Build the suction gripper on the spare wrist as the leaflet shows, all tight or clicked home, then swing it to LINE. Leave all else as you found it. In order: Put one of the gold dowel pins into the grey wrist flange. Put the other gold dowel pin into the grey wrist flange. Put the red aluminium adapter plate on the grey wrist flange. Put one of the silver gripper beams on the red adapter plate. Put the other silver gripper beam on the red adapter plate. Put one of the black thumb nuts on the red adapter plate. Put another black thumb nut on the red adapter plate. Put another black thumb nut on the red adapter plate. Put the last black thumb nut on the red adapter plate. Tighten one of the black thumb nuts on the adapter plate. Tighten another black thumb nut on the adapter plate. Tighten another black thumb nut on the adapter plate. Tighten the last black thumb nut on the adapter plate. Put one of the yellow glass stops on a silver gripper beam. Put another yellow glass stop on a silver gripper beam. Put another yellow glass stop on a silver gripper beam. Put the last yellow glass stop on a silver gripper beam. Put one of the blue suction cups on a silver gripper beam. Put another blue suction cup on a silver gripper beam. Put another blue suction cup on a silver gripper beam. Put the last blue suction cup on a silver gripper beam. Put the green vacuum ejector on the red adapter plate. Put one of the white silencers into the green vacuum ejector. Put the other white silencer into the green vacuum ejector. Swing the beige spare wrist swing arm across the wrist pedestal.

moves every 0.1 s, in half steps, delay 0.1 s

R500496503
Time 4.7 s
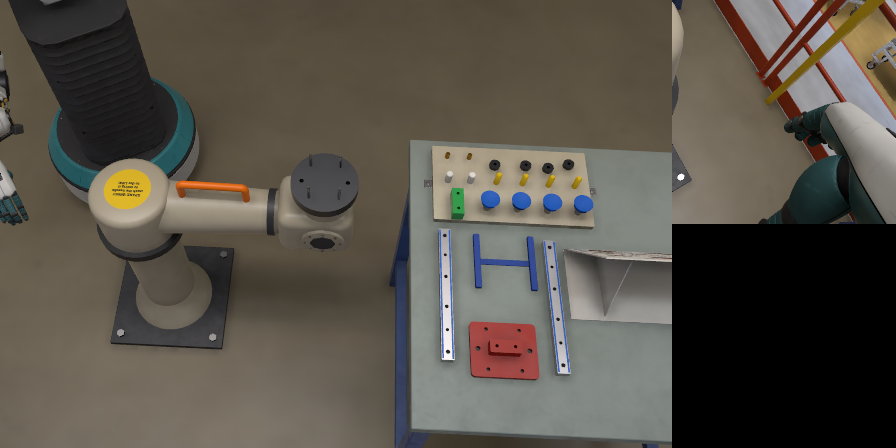C561 R304928496500600500545500411096t515488623i521606624m504606625r487607622l472604602e272916584

hold
Ri501500500r500489501l500498501
Ri502500500m501500500r500458494l502476507
Rm502500500r502437467l506446496
Rm502500500r503449447l507439468
Ri501500500r502476456l505461455
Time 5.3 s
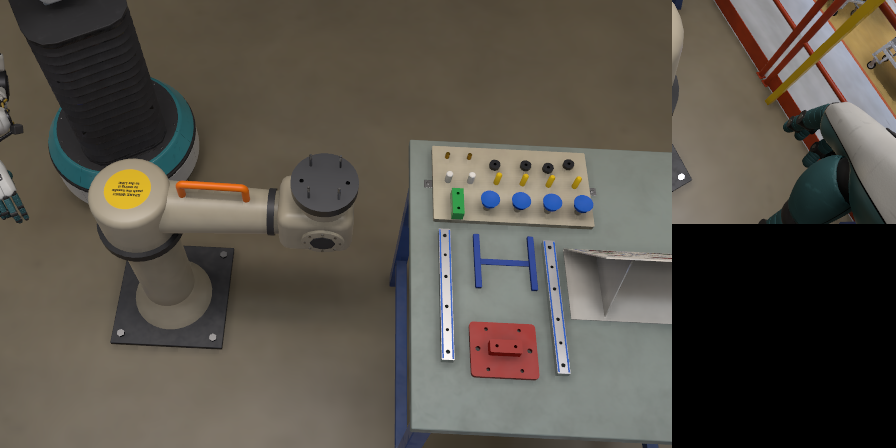C561 R304928496500600500545500411096t515488623i523605624m505606625r488551603l476563606e272916584

Rr501496479l501489465
Rl500501483
Rr500500498
R501492502r500501496l501500497
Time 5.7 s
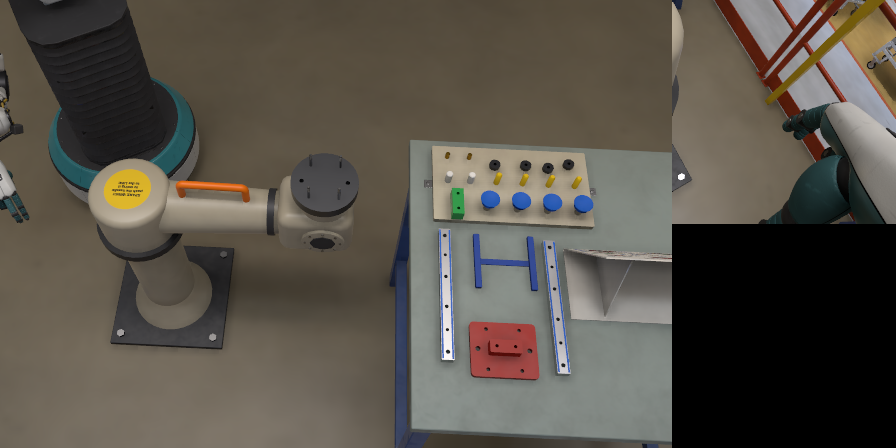C561 R304928496500600500545500411096t515488623i524605624m506606625r490539570l478539562e272916584

R501482502e500486500
R501468502r500500498e501472502
R503456503497500500500r500500499e501456504
R503450503e502448506
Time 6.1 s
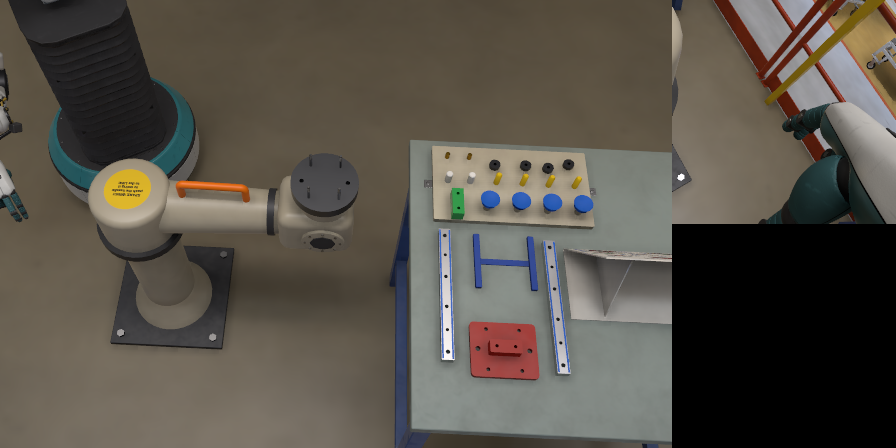C561 R304924495500600500545500411096t515488623i524605624m506606625r490540567l479539560e272911584

R501442504e503442503
R500438503e504440499
R501444502e503444500
R501450502e501448502
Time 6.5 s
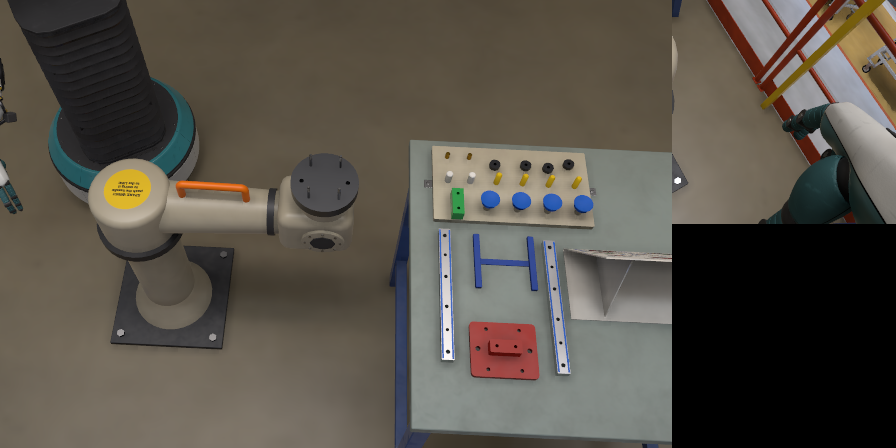C561 R304912496500600499545499411096t515488623i524605624m506606625r490540566l479539560e273900585

R500454503e500450503
R500456503e500450503
R501454502e500450503
R503456503e500450503
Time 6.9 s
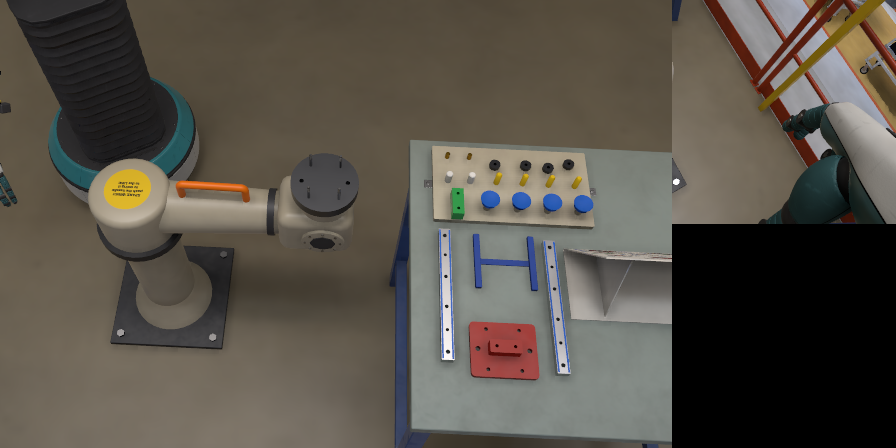C561 R304904496500600499545499411096t515488623i524605624m506606625r490540566l479539560e274890585

R501454502e500448503
R501454504e500448503
R500452503e500448503
R501450504e500448500
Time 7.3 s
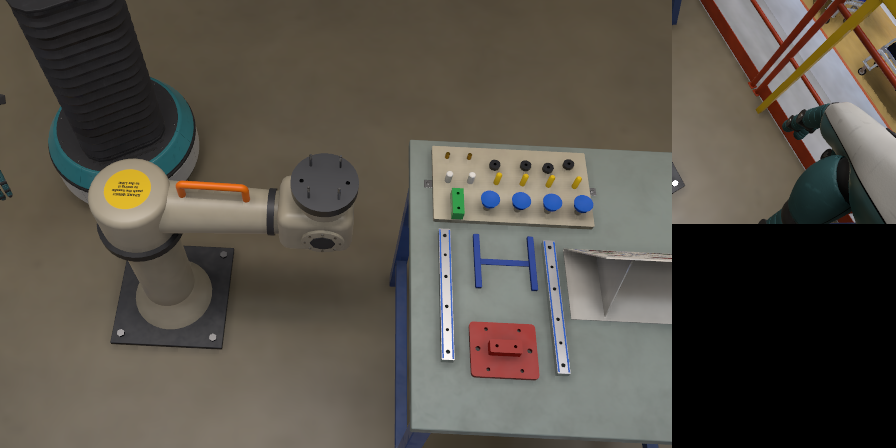C561 R304895496500600499545499411096t515488623i524605624m506606625r490540566l479539560e274880586

R501452502e500448500
R503454503e500450500
R501454502500500500500e498450501
R500454503e498450501
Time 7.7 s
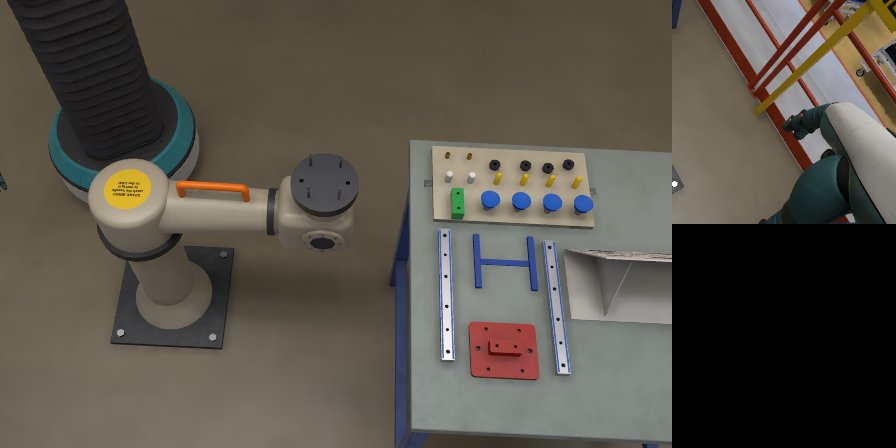C561 R304886496500600499546499411096t515488623i524605624m506606625r490540566l479539560e275870587

R500454503e498450501
R501460504e498452504
R501470504e498460504
R500482503
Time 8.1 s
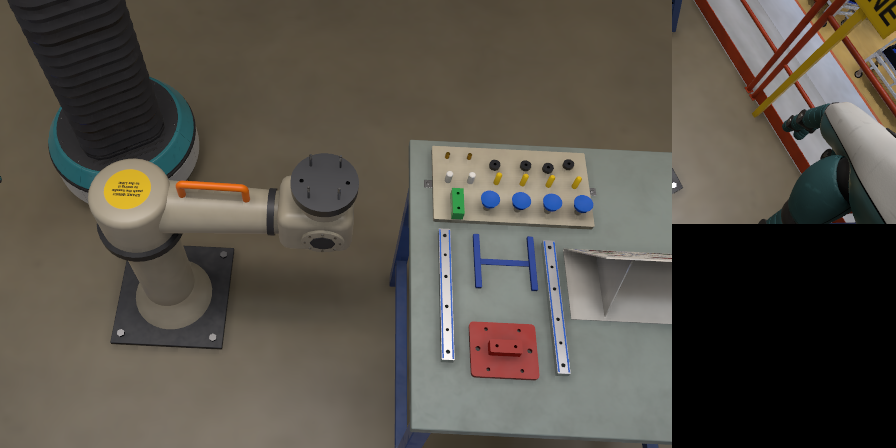C561 R304878496500600500546500411096t515488623i524605624m506606625r490540566l479539560e275861587

hold
hold
hold
R501492502500500500500
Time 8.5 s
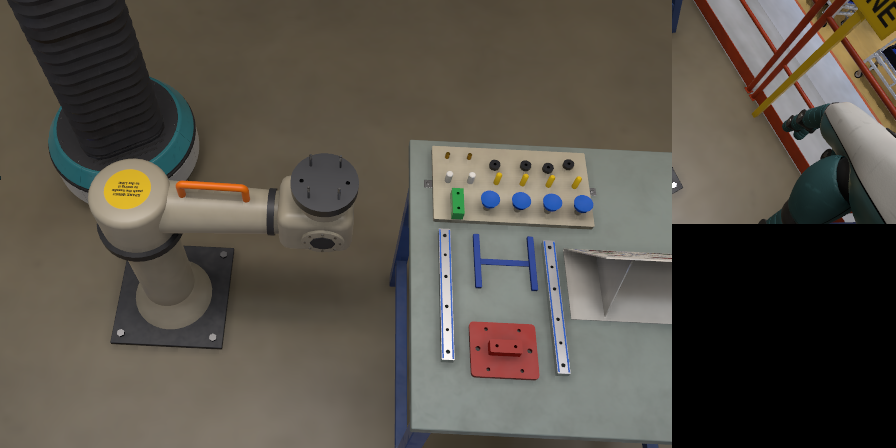C561 R304878496500600500546500411096t515488623i524605624m506606625r490540566l479539560e275861588

R503492503
hold
R501496507500502500500
R495504515501506502500
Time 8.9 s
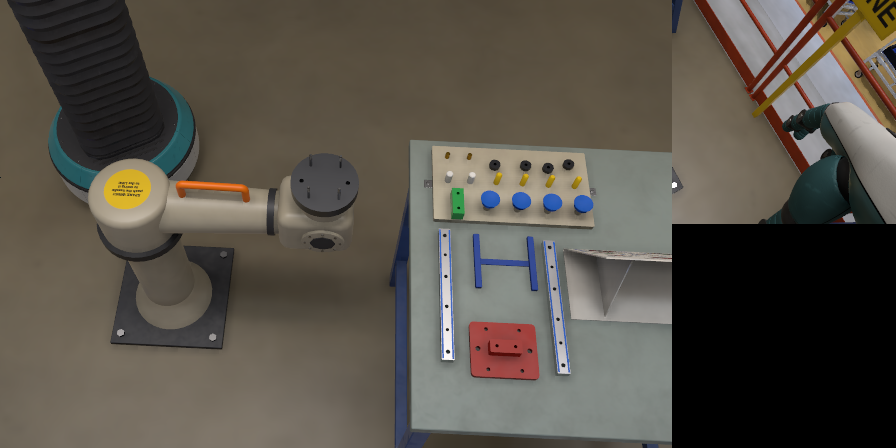C561 R304877496500600500545500411096t515488623i524605624m506606625r490540566l479539560e275861587

R487514530503512503500
R481522546503518503500
R475528559503522503500
R470530572501528502500
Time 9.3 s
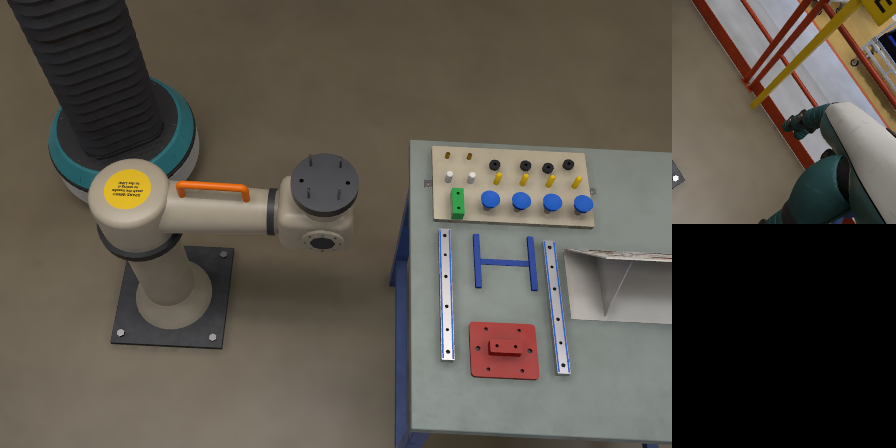C561 R301881502499600502537502407096t515488623i524605624m506606625r490540566l479539560e272866595

R465530581501532502500
R463526588501534502500
R463518588500532500500
R466510583497530500500
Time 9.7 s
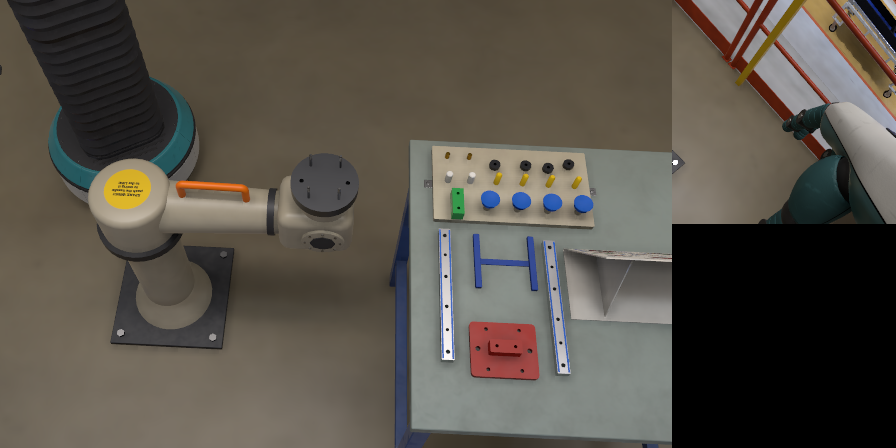C561 R294887518499600502516502401096t515488623i524605624m506606625r490540566l479539560e265874610

R468506573497528500500
R473502561499524498500
R480498544499518498500
R490496525500510500500
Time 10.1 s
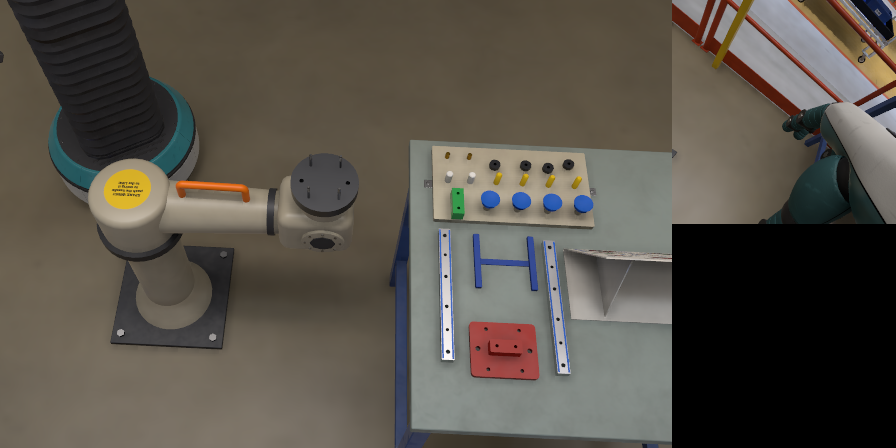C561 R288889531500600500497500400096t515488623i524605624m506606625r490540566l479539560e260877622

R498496510
hold
R503498500
hold
